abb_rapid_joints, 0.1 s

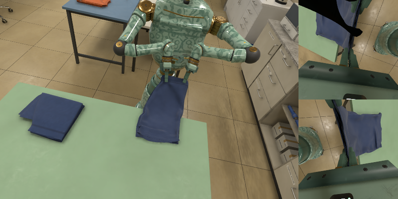R joints 67 23 -85 131 80 -119 47, 357 -20 973, 41 17 -90, 91 2 42, 7. L joints 95 36 -111 143 75 -93 50, 346 98 988, 41 -15 -90, -91 -1 -42, 4. Torso joints 374. Base. Camera 1276 -112 1756, -68 1 -74, -14 98 14
T_ROB_R: MoveAbsJ [66.6,23.2,-85.2,131.3,79.6,-119.5,47.0], vmax, fine, tool0;
T_ROB_R: g_MoveTo 6.8;
T_ROB_L: MoveAbsJ [95.5,36.4,-110.5,142.9,74.7,-93.3,50.3], vmax, fine, tool0;
T_ROB_L: g_MoveTo 4.4;
Set_torso [373.7];
Set_base [0.0,0.0,0.0];

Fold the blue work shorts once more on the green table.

T_ROB_R: MoveAbsJ [70.7,22.5,-83.7,130.4,88.5,-119.2,48.0], vmax, fine, tool0;
T_ROB_R: g_MoveTo 6.7;
T_ROB_L: MoveAbsJ [98.9,37.6,-108.0,141.9,82.9,-90.1,45.7], vmax, fine, tool0;
T_ROB_L: g_MoveTo 0.0;
Set_base [0.1,-0.1,0.0];
